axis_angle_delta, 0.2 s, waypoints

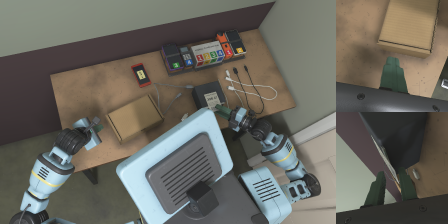R 490 -301 82, 76 58 -29, -35 -1 -94, 24. L 539 219 134, 35 -50 -79, -93 -25 -26, 0. Base. Camera 153 213 1302, 30 -22 -93, -32 -94 12

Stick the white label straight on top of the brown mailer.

right gripper: 0.0
left position: 0.0 0.0 0.0
base: 0.0 0.0 0.0
